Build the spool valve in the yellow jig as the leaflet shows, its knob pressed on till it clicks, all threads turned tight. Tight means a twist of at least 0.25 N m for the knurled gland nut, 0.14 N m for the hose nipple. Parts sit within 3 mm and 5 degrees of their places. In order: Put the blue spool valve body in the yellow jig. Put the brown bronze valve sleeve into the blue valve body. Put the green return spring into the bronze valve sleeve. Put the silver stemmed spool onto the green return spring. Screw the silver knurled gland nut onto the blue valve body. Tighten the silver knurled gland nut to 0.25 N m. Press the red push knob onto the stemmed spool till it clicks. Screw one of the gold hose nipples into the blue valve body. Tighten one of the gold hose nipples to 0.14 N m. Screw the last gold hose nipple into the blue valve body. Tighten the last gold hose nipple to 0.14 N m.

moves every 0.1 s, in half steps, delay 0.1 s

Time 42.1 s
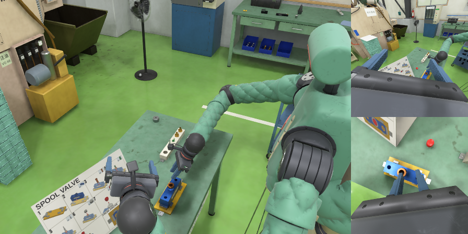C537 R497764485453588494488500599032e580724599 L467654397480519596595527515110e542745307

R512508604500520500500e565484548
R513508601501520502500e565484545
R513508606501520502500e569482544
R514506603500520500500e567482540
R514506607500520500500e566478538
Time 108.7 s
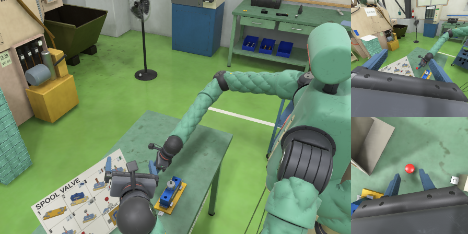C537 R470783503451587500499500600050e568704602 L467654397480519596595527515110e542745307

hold
R503498501
hold
hold
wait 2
R496506502
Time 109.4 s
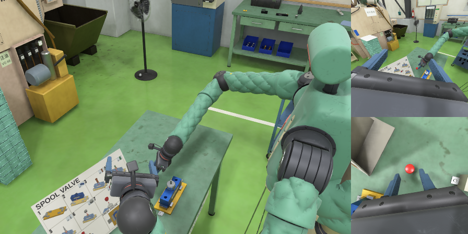C537 R470783503450587500500500600050e568704602 L467654397480519596595527515110e542745307

R490516503500498500500e487504488
R485526501e486510485
R480532501499500503500e486516480
R482530500
R488520499
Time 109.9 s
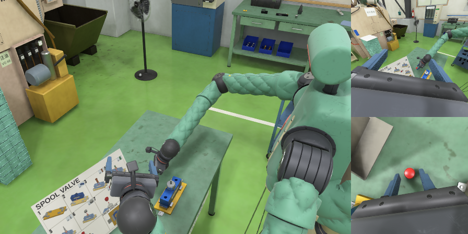C537 R465791503450587499499500600050e566707599 L467654397480519596595527515110e542745307

R497510499
R501500502500500500500
hold
hold
R503498501500500500460
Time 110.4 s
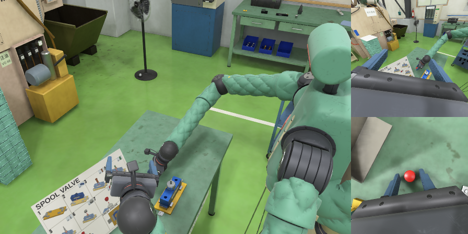C537 R465792503450587499499500600050e566708599 L467654397480519596595527515110e542745307

R503498501500500500460
R503498501500500500460
R503496501500500500490
R503496501500500500490
R503498501500500500490
R503498501
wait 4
R503484501
